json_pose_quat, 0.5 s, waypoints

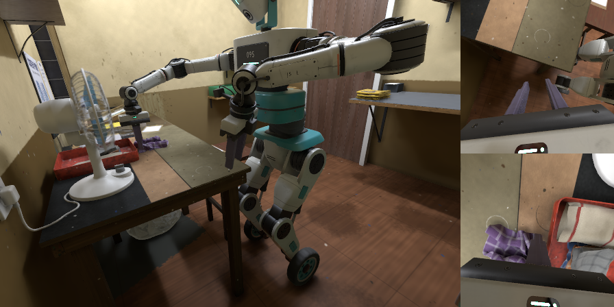R 568 -359 781, 0 0 -100, 100 0 0, 0. L 380 211 853, -1 -34 -94, -89 -43 16, 44. Base. Camera 707 748 1134, -47 -80 -38, -85 53 -6
{"right": {"position": [0.568, -0.359, 0.781], "rotation": [0.001, -0.706, -0.708, -0.001], "gripper": 0.000}, "left": {"position": [0.380, 0.211, 0.853], "rotation": [0.148, 0.842, -0.511, 0.083], "gripper": 0.044}, "base": [0.000, 0.000, 0.000]}

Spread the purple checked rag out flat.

{"right": {"position": [0.569, -0.363, 0.765], "gripper": 0.001}, "base": [-0.001, 0.000, 0.000]}
